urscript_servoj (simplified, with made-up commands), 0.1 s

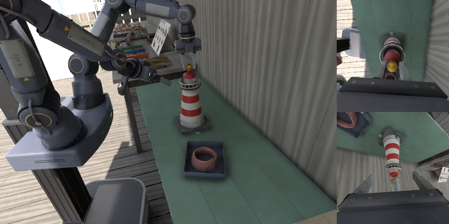R joints -14 15 11 130 -39 -4 10, 425 6 334, 53 58 -61, -74 67 0, 110. L joints -9 40 5 69 -24 76 -67, 565 160 324, 1 0 -100, 100 7 1, 34. Torso joints 536. Base. Camera 504 -783 661, -5 85 -52, 99 0 -10
right: servoj([-0.2528, 0.2639, 0.1849, 2.2652, -0.6823, -0.0759, 0.1660])
right: rq_move(0)
left: servoj([-0.1484, 0.6974, 0.0876, 1.2107, -0.4113, 1.3272, -1.1674])
left: rq_move(176)
set_torso([0.536])
set_base([0.000, 0.000, 0.0000])

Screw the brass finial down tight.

left: servoj([-0.2090, 0.6986, -0.0152, 1.2069, -0.3483, 1.3161, -0.7073])
set_base([0.000, 0.000, -0.0001])
